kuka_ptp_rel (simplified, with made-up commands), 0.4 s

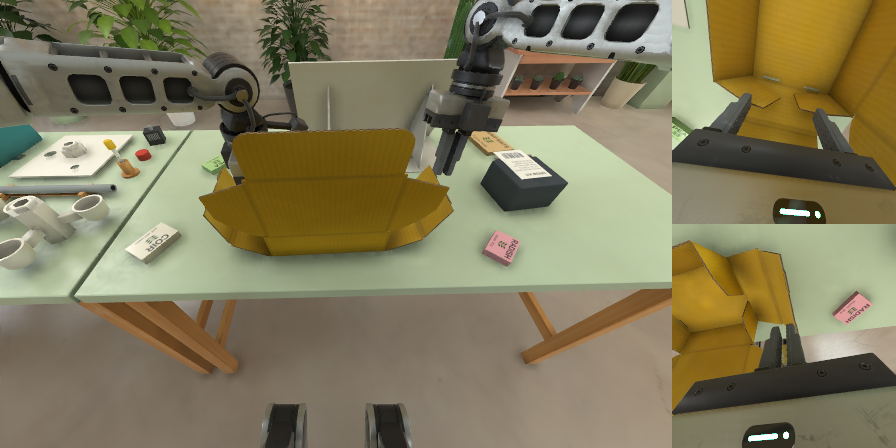R joints 108 32 -112 71 -60 91 31, 503 -197 155, -21 9 -97, 4 -99 -10, 8. L joints 103 32 -109 90 -82 76 -30, 496 143 95, 6 0 -100, -100 -7 -6, 86. Torso joints 314. Base. Head 0 48. Camera 117 0 426, 67 0 -74, 0 -100 0

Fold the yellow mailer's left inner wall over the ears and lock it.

R: PTP_REL {A1 -8.30, A2 8.22, A3 2.59, A4 -2.30, A5 3.18, A6 -5.81, A7 -9.66}
R: GRIP(0.5)
L: GRIP(87.3)
